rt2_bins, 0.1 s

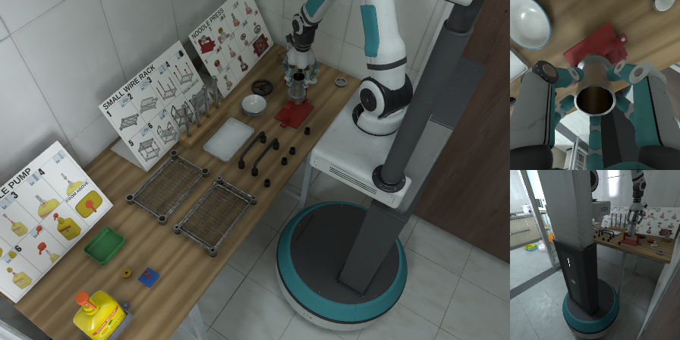R 422 -184 949, 0 0 -100, -100 -7 0, 58, tips 0 -37 147, 36 -12 147, 22 30 147, -21 30 147, -35 -11 147. Base. Camera -117 936 2093, 32 -48 -82, -83 -56 1

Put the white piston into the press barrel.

0 128 128 133 128 128 128 162 128 128 128 128 128 128 128 128 128 128 128 128 128 128 128 128 128 128
